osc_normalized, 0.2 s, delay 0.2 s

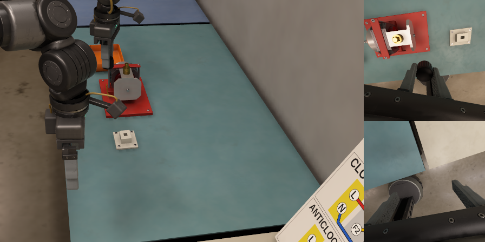R 451 -412 236, 0 0 -100, 0 -100 0, 110. L 522 119 179, 0 -1 -100, -25 -97 1, 30. Camera 508 -1218 868, 15 82 -55, 99 -13 7

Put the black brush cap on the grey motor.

[0.000, 0.000, 0.000, 0.000, 0.000, 0.000, -1.00, 0.104, 0.105, -0.026, 0.004, 0.000, 0.108, 0.61]
